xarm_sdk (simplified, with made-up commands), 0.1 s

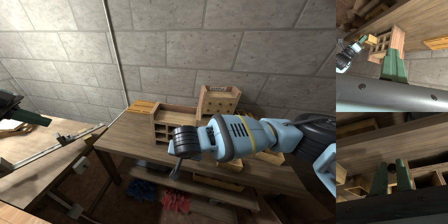R 491 -77 904, 42 -11 -90, 26 97 0, 15. L 478 373 1105, 26 -66 -71, 93 36 0, 0. Base. Head -1 35. Camera 203 -2 1328, 82 -2 -57, -2 -100 0
right.set_servo_cartesian([490.7, -77.1, 904.3, 180.0, 25.7, 165.0])
right.set_gripper_position(115)
left.set_servo_cartesian([478.0, 373.2, 1105.5, 179.9, 44.9, 111.3])
left.set_gripper_position(0)
base.move(0.0, 0.0, 0.0)
head.move(-1.1, 34.6)

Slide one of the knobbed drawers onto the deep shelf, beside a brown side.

right.set_servo_cartesian([496.3, -78.6, 904.3, 180.0, 25.8, 165.0])
right.set_gripper_position(95)
left.set_servo_cartesian([477.7, 373.1, 1105.2, 179.9, 44.9, 111.3])
